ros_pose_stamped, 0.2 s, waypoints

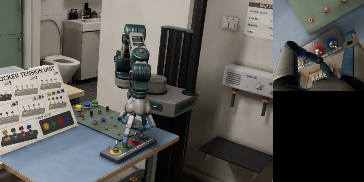R 538 234 67, 0 0 -100, -25 97 0, 17, tips 0 -17 127, 109 0 150, 0 18 128, -109 0 149. Base. Camera 1753 1059 722, -78 -54 -31, -59 80 9
pose: {position: {x: 0.5378, y: 0.2345, z: 0.0672}, orientation: {x: -0.125, y: 0.992, z: -0.001, w: 0.000}}
gripper: {position: 0.0166}
thumb: {thumb_x: 0.0000, thumb_y: -0.0173, thumb_z: 0.1270}
index: {index_x: 0.1091, index_y: 0.0000, index_z: 0.1497}
middle: {middle_x: 0.0000, middle_y: 0.0184, middle_z: 0.1277}
ring: {ring_x: -0.1094, ring_y: 0.0000, ring_z: 0.1490}
base: {forward: 0.0000, left: 0.0000, turn_left: 0.000}

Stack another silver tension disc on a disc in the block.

pose: {position: {x: 0.5376, y: 0.2336, z: 0.0656}, orientation: {x: -0.125, y: 0.992, z: -0.001, w: 0.001}}
gripper: {position: 0.0018}
thumb: {thumb_x: 0.0000, thumb_y: -0.0158, thumb_z: 0.1259}
index: {index_x: 0.1088, index_y: 0.0000, index_z: 0.1499}
middle: {middle_x: 0.0000, middle_y: 0.0156, middle_z: 0.1259}
ring: {ring_x: -0.1095, ring_y: 0.0000, ring_z: 0.1489}
